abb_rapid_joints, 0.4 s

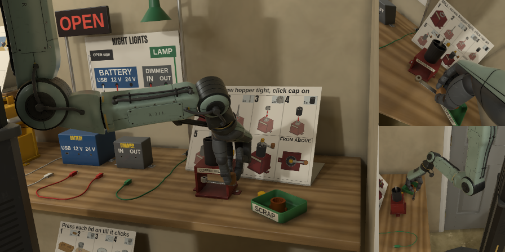R joints 43 -8 100 31 -72 -60, 433 -175 101, 0 0 -100, 98 21 0, 13, tips 20 39 148, 31 69 149, 8 73 150, -13 49 70. Torso joints 830. Camera -367 -731 494, 74 63 -25, 63 -77 -8
MoveAbsJ [42.7,-7.8,99.9,31.0,-71.5,-59.6], vmax, fine, tool0;
g_MoveTo 12.9;
Set_thumb [20.0,39.0,148.1];
Set_index [30.8,69.1,149.5];
Set_middle [7.7,72.9,149.9];
Set_ring [-13.4,49.4,70.4];
Set_torso [829.8];

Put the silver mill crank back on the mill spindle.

MoveAbsJ [36.7,-2.7,108.0,28.6,-81.7,-50.4], vmax, fine, tool0;
g_MoveTo 0.0;
Set_thumb [24.0,78.0,130.1];
Set_index [27.4,50.4,141.6];
Set_middle [6.7,50.9,138.9];
Set_ring [-13.4,52.0,67.7];
